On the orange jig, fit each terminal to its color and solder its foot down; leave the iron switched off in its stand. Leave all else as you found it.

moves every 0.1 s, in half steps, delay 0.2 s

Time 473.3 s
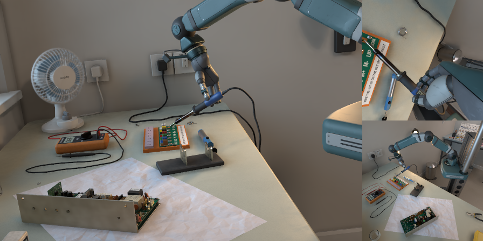C516 R513578574504562421558563553016t516530625i523562625m506561625e564499545

hold
hold
hold
hold
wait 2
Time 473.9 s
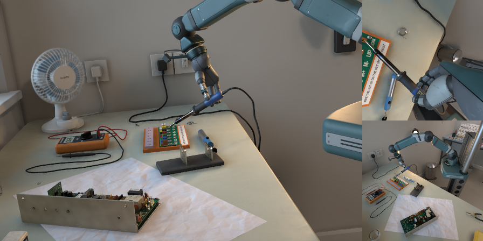C516 R513578574504562421558563553016t516530625i523562625m506561625e564499545

hold
hold
hold
hold
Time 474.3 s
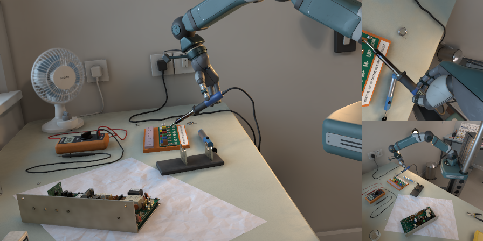C516 R513578574504562421558563553016t516530625i523562625m506561625e564499545

hold
hold
hold
hold
